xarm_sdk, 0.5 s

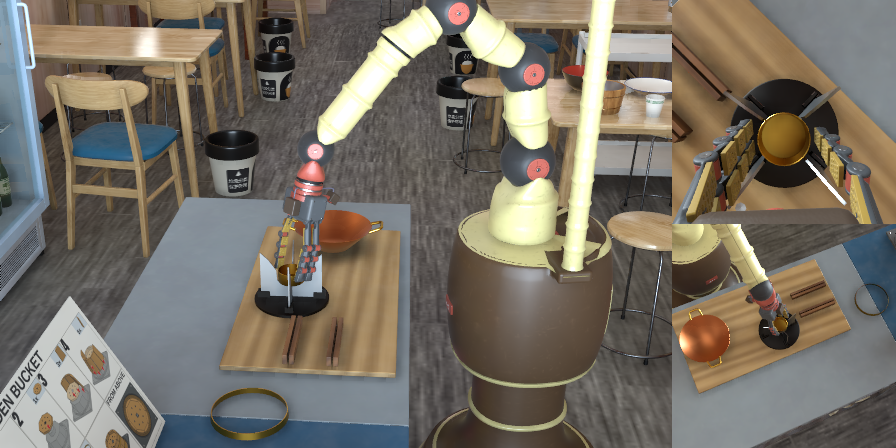R 595 96 96, 22 15 -96, 59 -81 1, 72. Camera 702 1942 1052, -10 -90 -42, -99 11 0
arm.set_servo_cartesian([595.2, 96.5, 96.4, 179.5, -15.5, 36.5])
arm.set_gripper_position(461)

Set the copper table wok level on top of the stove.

arm.set_servo_cartesian([595.0, 95.5, 133.2, 179.5, -15.5, 36.5])
arm.set_gripper_position(216)
